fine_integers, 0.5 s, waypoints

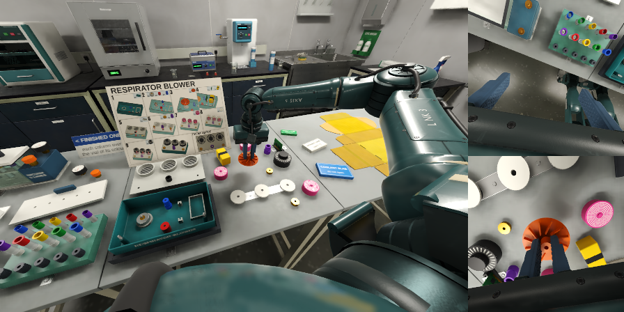R 480 -278 92, 1 0 -100, 30 95 1, 16. L 373 424 266, 0 0 -100, 0 -100 0, 110. Base. Head -26 41. Camera 105 -37 476, 68 -33 -66, -43 -90 0
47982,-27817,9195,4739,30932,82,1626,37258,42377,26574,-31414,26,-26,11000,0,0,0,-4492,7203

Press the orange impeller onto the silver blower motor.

45492,-8814,10071,3687,31124,70,868,37280,42394,26518,-31420,24,-17,11000,-2,5,0,-4481,7202
